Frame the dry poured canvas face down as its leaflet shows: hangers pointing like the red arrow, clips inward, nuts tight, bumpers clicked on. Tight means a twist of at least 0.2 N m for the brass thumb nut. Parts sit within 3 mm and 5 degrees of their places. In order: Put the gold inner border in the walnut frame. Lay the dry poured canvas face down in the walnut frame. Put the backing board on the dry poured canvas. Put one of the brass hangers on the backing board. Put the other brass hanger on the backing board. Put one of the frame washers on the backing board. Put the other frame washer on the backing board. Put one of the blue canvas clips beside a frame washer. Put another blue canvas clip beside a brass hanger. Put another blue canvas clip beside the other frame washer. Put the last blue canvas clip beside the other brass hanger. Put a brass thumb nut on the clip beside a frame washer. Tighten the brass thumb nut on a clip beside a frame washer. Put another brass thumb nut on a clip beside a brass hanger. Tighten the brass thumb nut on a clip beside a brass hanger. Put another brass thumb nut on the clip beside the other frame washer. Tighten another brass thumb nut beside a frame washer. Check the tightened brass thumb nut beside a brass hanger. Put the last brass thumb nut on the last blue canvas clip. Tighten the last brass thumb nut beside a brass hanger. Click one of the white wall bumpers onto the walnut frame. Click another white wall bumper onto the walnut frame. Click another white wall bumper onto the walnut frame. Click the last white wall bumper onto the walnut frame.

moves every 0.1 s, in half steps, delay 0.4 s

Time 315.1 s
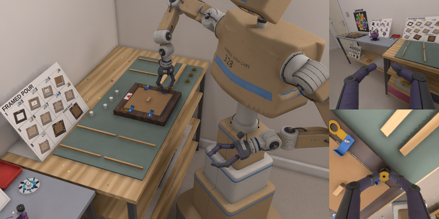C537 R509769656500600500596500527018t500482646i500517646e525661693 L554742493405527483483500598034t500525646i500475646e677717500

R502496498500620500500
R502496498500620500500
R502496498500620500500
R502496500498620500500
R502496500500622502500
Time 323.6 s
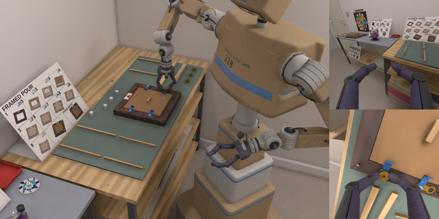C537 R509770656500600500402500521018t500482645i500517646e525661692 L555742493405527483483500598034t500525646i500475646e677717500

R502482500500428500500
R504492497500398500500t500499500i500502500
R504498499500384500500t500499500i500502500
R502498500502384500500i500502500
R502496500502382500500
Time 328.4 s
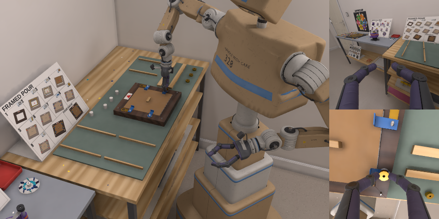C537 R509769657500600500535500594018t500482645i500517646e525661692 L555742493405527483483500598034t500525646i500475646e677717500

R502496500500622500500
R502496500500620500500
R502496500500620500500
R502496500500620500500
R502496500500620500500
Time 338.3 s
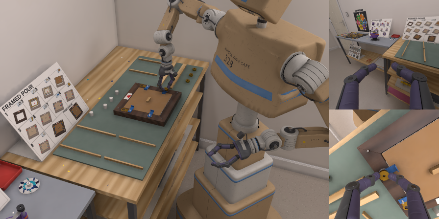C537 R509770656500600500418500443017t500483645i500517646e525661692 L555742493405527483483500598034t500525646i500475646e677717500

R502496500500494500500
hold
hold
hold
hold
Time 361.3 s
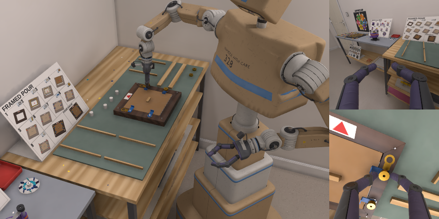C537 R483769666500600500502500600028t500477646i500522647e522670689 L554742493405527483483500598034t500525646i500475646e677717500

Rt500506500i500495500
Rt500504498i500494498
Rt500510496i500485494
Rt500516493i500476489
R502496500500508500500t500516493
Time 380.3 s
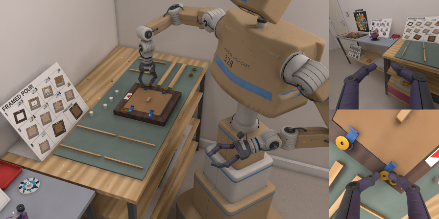C537 R483769666500600500403500475017t500483645i500517646e524675690 L555742493405527483483500598034t500525646i500475646e677717500

R502494500500540500500e498494500
R502498500500538500500
R504504499500538500500t500522488i500467479
R506504499500540500500i500466479
R506504499500540500500
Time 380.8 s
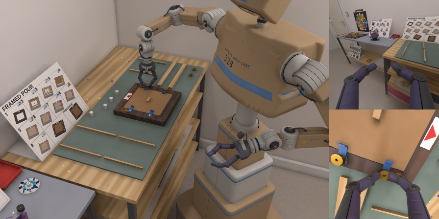C537 R483768666500600500401500512007t500488643i500512644e524675690 L555742493405527483483500598034t500525646i500475646e677717500

R504504499500538500500
R504504499500530500500
R504504497500520500500
R502498500500500500500
hold
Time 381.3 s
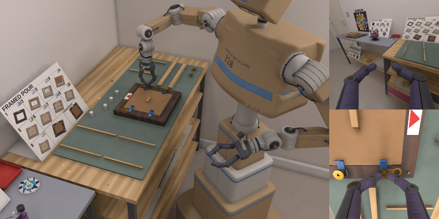C537 R483768666500600500411500545008t500488644i500512644e524676690 L555742493405527483483500598034t500525646i500475646e677718500

hold
hold
hold
Ri500466478
R502498500t500519490i500471482
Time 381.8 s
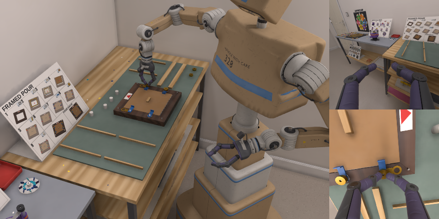C537 R483768666500600500415500552008t500487644i500512645e524676690 L555742493405527483483500598034t500525646i500475646e677718500

Rt500507496i500486493
R502496500t500494501i500505500
Rt500490502i500511502
Rt500488503i500513503
Rt500489503i500509502
Ri500503501
Rt500501500
R502494500
R502490500
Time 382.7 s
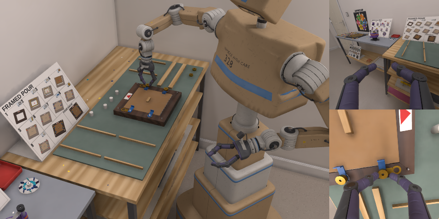C537 R483768666500600500415500552027t500477646i500521647e524676690 L555742493405527483483500598034t500525646i500475646e677718500

R504482497
R504470499
R515472511500488502500t500496500i500504500
R535484523500466500500e478364494
R566496535500440498500e470346475
R589496555500422498500e484374471
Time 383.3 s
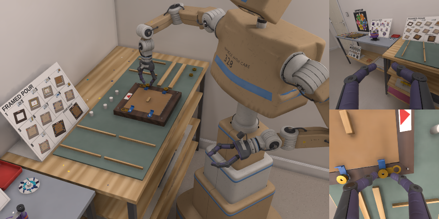C537 R483766666500600500415500552029t500477646i500523647e524674690 L555742493405527483483500598034t500525646i500475646e677718500

R602494567498412498500
R607494572498406500500
R604496570498406500500
R602496567500408500500
R604498566500406500500
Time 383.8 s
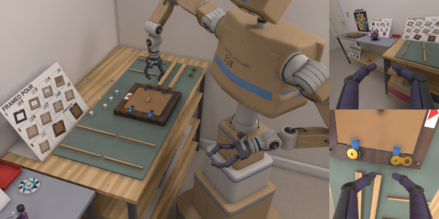C537 R498764676500600501400500507037t500473646i500527647e520641687 L554743493405527483482500598034t500525646i500475646e677718500

R602498567500406500500
R604500566500404500500
R601504565500406500500
R585514556502418500500
R566524542502432500500
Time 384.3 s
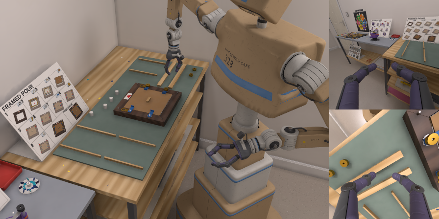C537 R525763694499600500430500429037t500473646i500527647e523638687 L555742493405527483483500598034t500525646i500475646e677718500

R540528524502452500500
R518524509500474500500
R506518501500486500500
R502510498
hold
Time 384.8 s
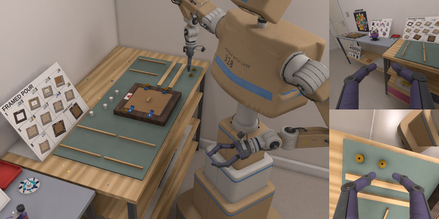C537 R547768709500600500496500400037t500473646i500527647e526650692 L555742493405527483483500598034t500525646i500475646e677718500

hold
hold
hold
hold
R500500498
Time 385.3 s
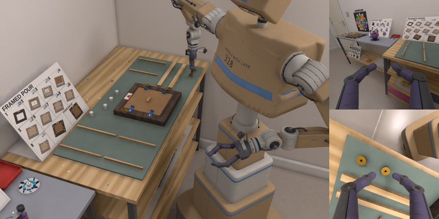C537 R548771709500600500506500400037t500473646i500527647e527652693 L555742493405527483483500598034t500525646i500475646e677718500

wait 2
R502498498
R501506496
R503514495
R503522495
R501526496502502502500
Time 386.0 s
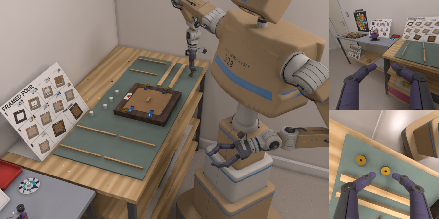C537 R548772709500600500505500400037t500473646i500527647e527653693 L555742493405527483483500598034t500525646i500475646e677718500

R501520496
R502510498t500507500i500493500
R502504498t500503499i500496499
Rt500508498i500488497
Rt500513495i500479492
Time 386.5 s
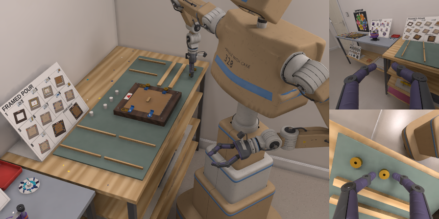C537 R548778708499600500504500400037t500473646i500527647e528657694 L555742493405527483483500598034t500525646i500475646e677718500

Rt500517494i500475490
hold
Rt500515495
Ri500480492
hold
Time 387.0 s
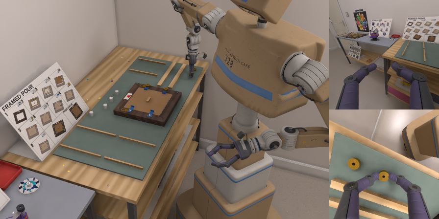C537 R548779708499600501504501400019t500481645i500516645e528658695 L555742493405527483483500598034t500525646i500475646e677718500

Rt500515494e507496505 Le500500498
hold
Re509494506 Le502500500
hold
Re509494504
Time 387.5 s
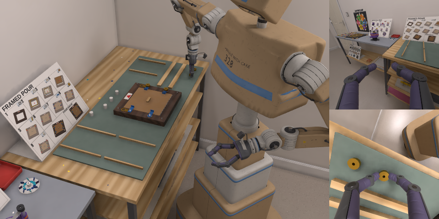C537 R548779708500600501504501400018t500482645i500517645e528658695 L555742493405527483483500598034t500525646i500475646e677718500

R502482500500492498500
R499456496500478500500
R492434479500452500500
R475422450500422500500
R462436424500404498500
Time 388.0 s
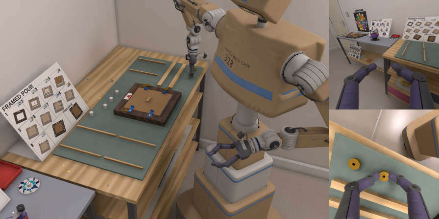C537 R548778708499600500505500400018t500482645i500517645e531657696 L555742493405527483483500598034t500525646i500475646e677717499

R452464408500398498500
R446484397500394498500
R446494395500394500500
R446498397500398500500
R445498391500396498500
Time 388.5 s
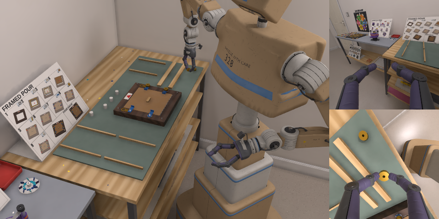C537 R541763694500600501570501428018t500482645i500517645e530637692 L555742493405527483482500598034t500525646i500475646e677717500

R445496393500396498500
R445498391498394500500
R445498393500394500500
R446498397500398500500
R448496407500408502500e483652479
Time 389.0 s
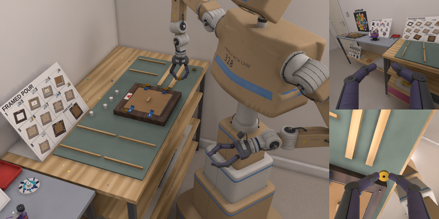C537 R527762668500600500600500507018t500482645i500517645e527639691 L555742493405527483482500598034t500525646i500475646e677717500

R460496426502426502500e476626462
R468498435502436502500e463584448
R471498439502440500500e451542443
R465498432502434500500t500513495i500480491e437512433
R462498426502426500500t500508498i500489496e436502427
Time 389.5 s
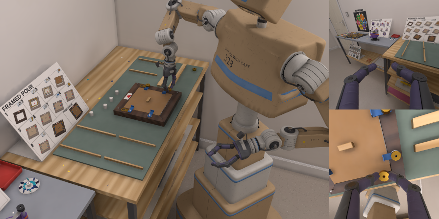C537 R512762642500600499554501584018t500482645i500517645e523668690 L555743493405527483483500598034t500525646i500475646e677717500

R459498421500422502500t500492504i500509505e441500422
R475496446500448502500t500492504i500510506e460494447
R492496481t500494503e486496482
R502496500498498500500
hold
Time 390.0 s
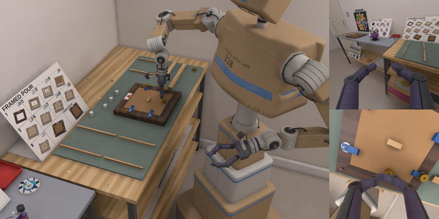C537 R502763621500600500486500599000t500491643i500505642e506679670 L554743493405527483482500598034t500525646i500475646e677717500

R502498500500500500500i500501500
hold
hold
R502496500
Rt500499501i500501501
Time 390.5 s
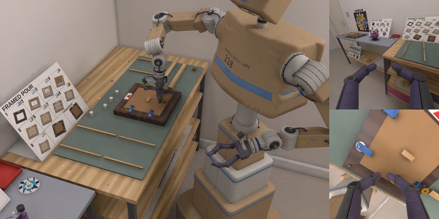C537 R500762619500600500478500598012t500485646i500513647e504678668 L555742493405527483483500598034t500525646i500475646e677718500

Rt500489504i500512503
R502498500t500469506i500532505
Rt500453502i500549501
Rt500456497i500548497
Ri500532495
Rt500486496
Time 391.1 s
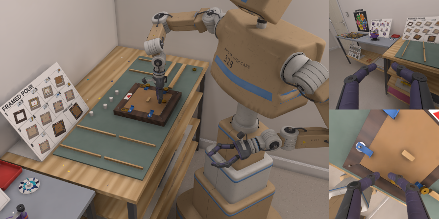C537 R500762619500600500478500598025t500478649i500520649e504678668 L555742493405527483483500598034t500525646i500475646e677718500

Rt500492498
Ri500502499
Rt500498499
R505496503500498498500t500509500i500492500
R509490514501496494500t500514500i500488500
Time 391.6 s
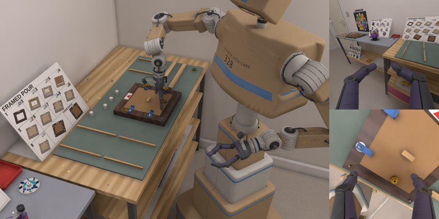C537 R500763619500600500478500598126t500426647i500573647e504679668 L555742493405527483483500598034t500525646i500475646e677718500

R515490525504494489500i500489500e500478510
R519496535506488480500t500509499i500490499e497474507
R522506538507486474500t500506500i500490500e496482501
R516516529507488476500t500505500i500489500e492492491
R510520516505490483500t500506500i500489500e491500486
